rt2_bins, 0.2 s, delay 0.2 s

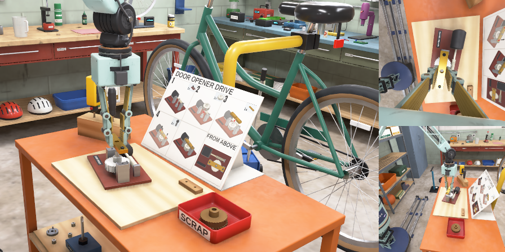R 749 287 992, -1 -1 -100, 97 -22 -1, 26. Camera 167 -768 1474, 59 73 -35, 79 -62 4

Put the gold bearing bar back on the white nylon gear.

0 128 128 127 128 128 126 255
